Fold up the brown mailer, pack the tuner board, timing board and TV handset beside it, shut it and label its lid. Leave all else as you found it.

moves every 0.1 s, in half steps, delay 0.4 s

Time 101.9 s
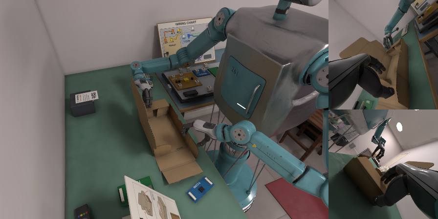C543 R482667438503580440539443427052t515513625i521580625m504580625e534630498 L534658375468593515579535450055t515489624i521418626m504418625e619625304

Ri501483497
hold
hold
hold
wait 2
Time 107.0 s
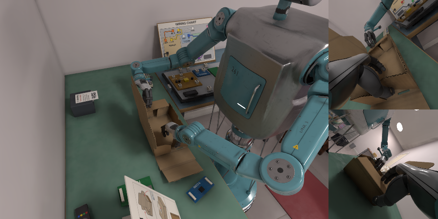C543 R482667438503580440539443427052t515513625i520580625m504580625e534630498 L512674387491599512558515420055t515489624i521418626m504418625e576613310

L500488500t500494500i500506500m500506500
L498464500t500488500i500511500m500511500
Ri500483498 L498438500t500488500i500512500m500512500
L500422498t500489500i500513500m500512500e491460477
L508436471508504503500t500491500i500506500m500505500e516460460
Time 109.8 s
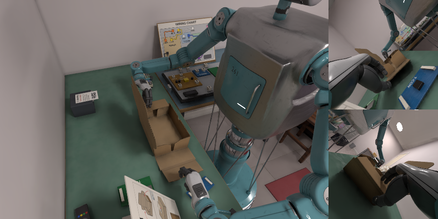C543 R481667438503580440539443427052t515513625i521580625m504580625e533630498 L523669336472578555525562425020t515471624i521436625m504436625e602619301

L490518527
L491516521
L492510515
L495506509
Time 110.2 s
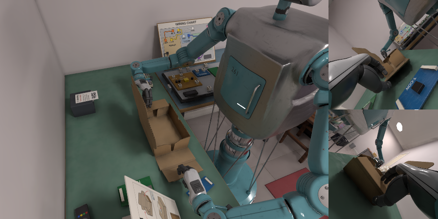C543 R481667438503580440539443427052t515513625i521580625m504580625e533629498 L521673342472578555525562425020t515471624i521436625m504436625e600620303

hold
hold
hold
Lt500495500i500504500m500505500
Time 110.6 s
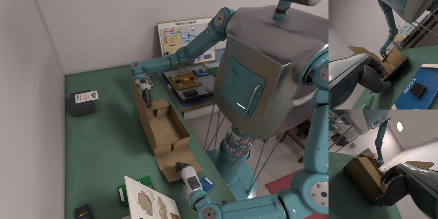C543 R481667438503580440539443427052t515513625i521580625m504580625e533629498 L520675345472578555525562425020t515471624i521436625m504436625e599622305

hold
Li500504500m500505500
Lt500496500i500504500m500506500
Lt500496500i500504500m500505500
Li500504500m500506499
Li500505500
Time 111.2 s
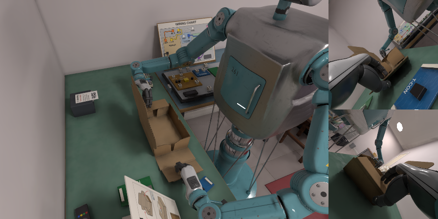C543 R481667438503580440539443427052t515513625i521580625m504580625e533629498 L520675345472578555525562425013t515467624i521439625m504440626e599622305

Lt500501500i500505500m500501499
Lt500496499i500501499m500502499
Lt501489497i499504498m500503499
Lt502483494i499507496m500505498
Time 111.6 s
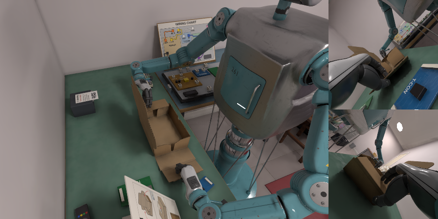C543 R481667438503580440539443427052t515513625i521580625m504580625e533629498 L520675345472578555525562425006t515465624i521443625m504444626e599622305

Li499509496
Li500510496m500507496
Lt501489496
hold
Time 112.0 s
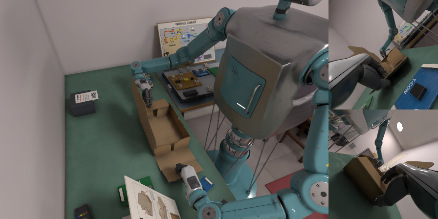C543 R481667438503580440539443427052t515513625i521580625m504580625e533629498 L520675345472578555525562426003t515462624i521444625m504445626e599622305

Lm501507497
L500500500
L498496502
L497488508492498497500
L494480513483498494500
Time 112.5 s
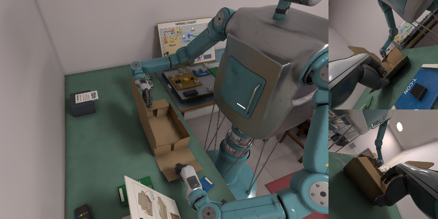C543 R481667438503580440539443427052t515513625i521580625m504580625e533629498 L520675345472578556525562426001t515461623i522445625m504445625e599622305

L491476525473498488500
L485472536462498483500
L481472548456498480500
L480478556452498479500t501487496i499505498m500503499e438434480
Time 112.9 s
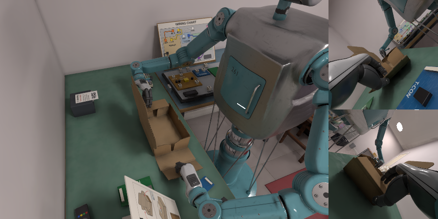C543 R481667438503580440539443427052t515513625i521580625m504580625e533629498 L519673346473582551527557422000t515461623i522446624m504446625e600620302

Ri500484498 L478486560452496479500
L478496560454496480500
L478506556456498482500
L481514552456498482500i499506497m500505497
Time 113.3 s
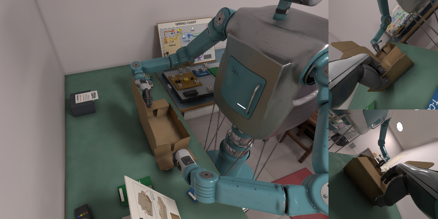C543 R481667438503580440539443427052t515513625i521580625m504580625e533629498 L517668354484596522534527410000t515461623i521448624m504448624e593609297

L482516544458496482500
L485514536462496485500
L488508527469498488500
L492502517483500494500
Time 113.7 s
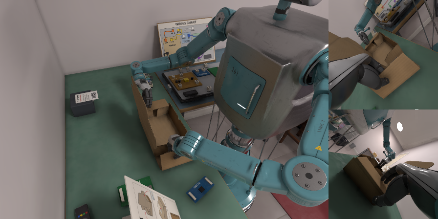C543 R481667438503580440539443427052t515513625i521580625m504580625e533629498 L513668363497599489538491408000t514460623i521446624m504446626e575601303

L494488513496500497500t504486495i500506498
L494474513506500501500
L491462519510502503500
Ri500485499 L491456525510502503500
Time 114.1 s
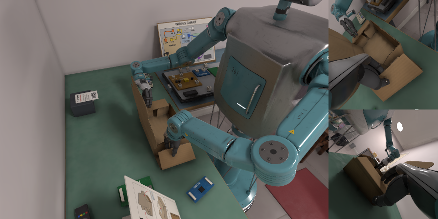C543 R481667438503580440539443427052t515513625i521580625m504580625e533629498 L512670367506594467538467413001t514462624i520447624m504446625e564598312

L488456531510500503500
L485460536508500501500
Ri500486498 L484468540506500501500
L484474542506502501500
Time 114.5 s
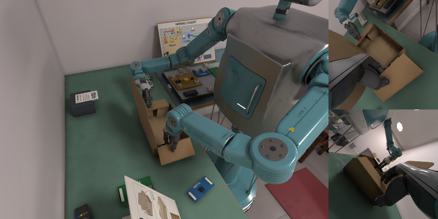C543 R481667438503580440539443427052t515513625i521579625m504580625e533629498 L511662370504595471538471412001t514462624i521446624m504446625e563596311

L484480540506502501500e481490522
Ri501486498 L485486538506500501500
L488494533
L490498527
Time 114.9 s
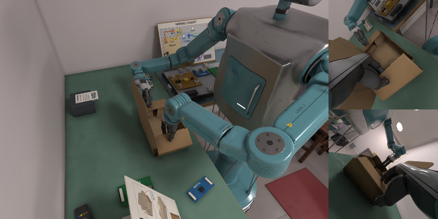C543 R481667438503580440539443427052t515513625i521580626m504580625e533629499 L508655377503597474538475411000t514462624i521446624m504446625e560594314

L493498519
Ri500487498 L494500511
L497500508
Ri500488498
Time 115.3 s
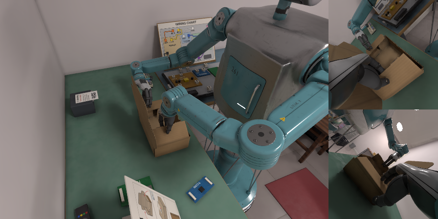C543 R481667438503580440539443427052t515513625i522580626m504580625e533629498 L506653384502597476538477411000t514461624i521446624m504446625e557593319

hold
hold
R500516500i500488498
L500498500508502503500t502493498i500503499m500503499
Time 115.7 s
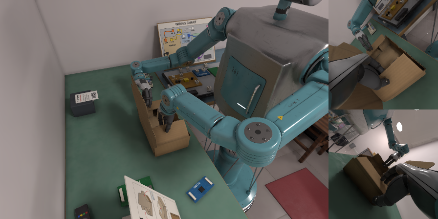C543 R481666438503580440539443427052t515513625i521579625m504580625e533629498 L505653385503597476539477411001t514462624i521446624m504446625e556593320

Ri500489499 L503492490513502506500t499500500i500501500m500501500
L507490481515502506500t500501500i500499500m500499500
L510490471513502506500t500502500i500498500m500498500
L511490463514500504500t501502500i500497500m500497500
L514490459514500504500t500502500i500497500m500497500
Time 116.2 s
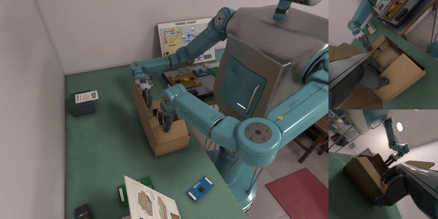C543 R481667438503580440539443427052t515513625i521579625m504580625e533629498 L505653385501598479538480410001t514462624i521446624m504446626e558593317

L511486461512502504500t501509500i500491501m500490500
L510480469512502504500t501514500i500485501m500487499
L508476469511500506500t501517500i500481501m500483500
L511476461513502508500t500516500i500483500m500485500
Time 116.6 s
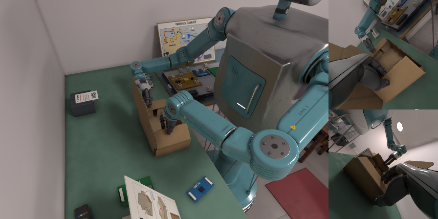C543 R481667438503580440539443427052t515513625i521580625m504580625e533629498 L508650379497599489538491408006t514465624i521444624m504444626e566595308

L516486444520504513500t500509500m500488500
L519504418528506520500t500505500
L522516400531508524500
L525520392531510526500
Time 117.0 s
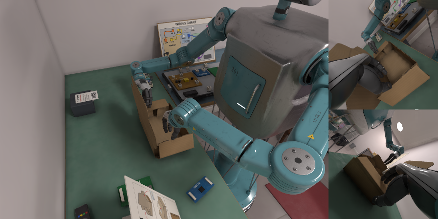C543 R481667438503580440539443427052t515513625i521581625m504580625e533629498 L510646372493600497538500407037t515480624i521427626m504429625e574594301

L521530402535510527500
L515542421539510525500
L509546447539510521500e525552522
L504542470536508515500e501548526
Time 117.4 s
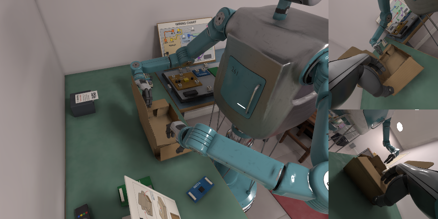C543 R481667438503580440539443427052t515513625i521580625m504580625e533629498 L514646355478596518531524408052t515487624i521420625m504419625e595600292

L500530488525506509500e493536523
L498516498511502506500e494518513
hold
hold
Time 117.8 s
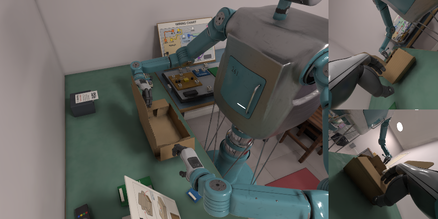C543 R481667438503580440539443427052t515513625i521580625m504580625e533629498 L517653341465582545518553417052t515487624i521420625m504419625e603611295

Ri500487500
hold
hold
Ri500487499
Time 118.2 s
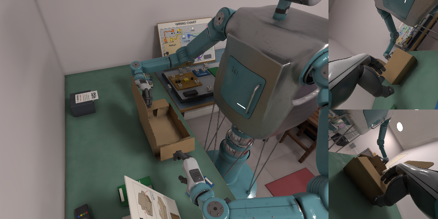C543 R481667438503580440539443427052t515513625i521580625m504580625e533629498 L517656340463577552515560422052t515487624i521420625m504419625e602613297

hold
Ri500488498
L498502502
L493508519504500501500
L486514541508502503500
L481518552512502504500
Ri500488498 L481518552512500504500
L484514542508500503500
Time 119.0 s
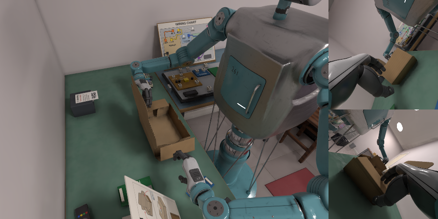C543 R481667438503580440539443427052t515513625i521580626m504580625e533629498 L517656341463577552515560422052t515487624i521420625m504419625e602614297

L487510537504500501500
R500514500504500501500 L478500558494500497500e481502508
L468490587485498494500e469490504
L468494585481496493500e467488506
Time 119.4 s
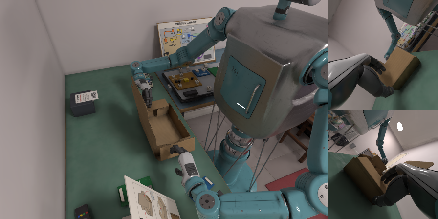C543 R481667438503580440539443427052t515513625i521580625m504580625e533629498 L514659351462572558512567427052t515487624i521420625m504419625e598620303

L475510565483494494500e469490506
Ri501488499 L482522546483494494500e471492506
L487526537483496494500i501500500
L490528527487498494500
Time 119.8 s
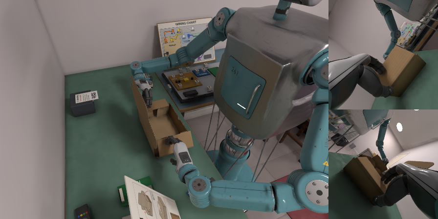C543 R481667438504580440539443428052t515513625i521580625m504580625e533629498 L509659365463576554515562423052t515487624i521420625m504419625e592619305

L494530517490498497500
L497530506492498497500
Ri500488500 L500526502494498497500
L500516500
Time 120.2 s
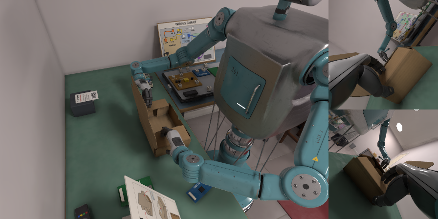C543 R481667438504580440539443427052t515513625i521580625m504580625e533629498 L505663374465584542520551416052t515487624i521420625m504419625e586617307

L500508500498500500500
L498504498i500501501
hold
Li499502500
